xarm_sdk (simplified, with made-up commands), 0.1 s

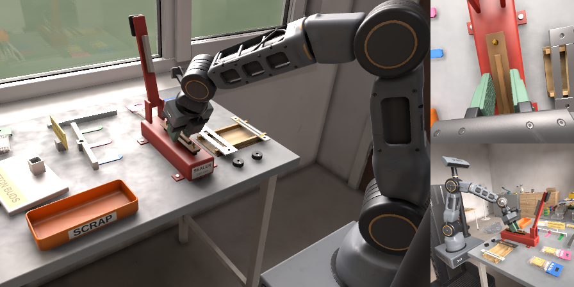R 503 198 73, 48 1 -88, 3 -100 0, 25. Camera -149 563 504, 69 -50 -53, -56 -83 5
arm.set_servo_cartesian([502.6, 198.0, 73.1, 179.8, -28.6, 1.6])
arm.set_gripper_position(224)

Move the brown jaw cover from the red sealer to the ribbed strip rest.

arm.set_servo_cartesian([502.7, 198.1, 83.1, 179.8, -28.7, 1.6])
arm.set_gripper_position(4)
